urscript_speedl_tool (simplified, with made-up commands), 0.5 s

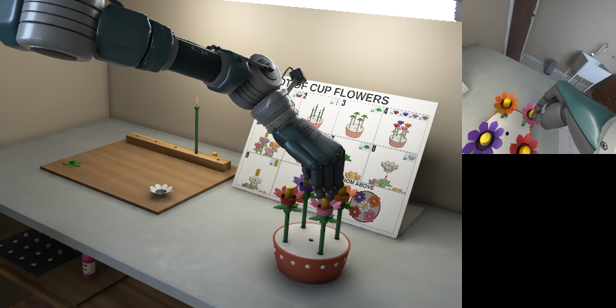R 172 370 843, 20 97 10, 77 -9 -64, 0, tips 16 38 124, 16 55 126, 6 44 73, -10 40 65, -21 39 58. Base. Camera 543, 1 34 94, 100 -3 0

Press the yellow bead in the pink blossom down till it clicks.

speedl(in_tool([0.004, 0.005, -0.009, 0.00, 0.00, 0.00]), a=5)
rq_move(255)
set_thumb([0.000, 0.000, 0.000])
set_index([0.000, 0.002, 0.001])
set_middle([-0.001, 0.000, -0.008])
set_ring([0.000, 0.000, -0.005])
set_little([-0.001, 0.001, -0.005])
set_base([0.000, 0.000, 0.000])
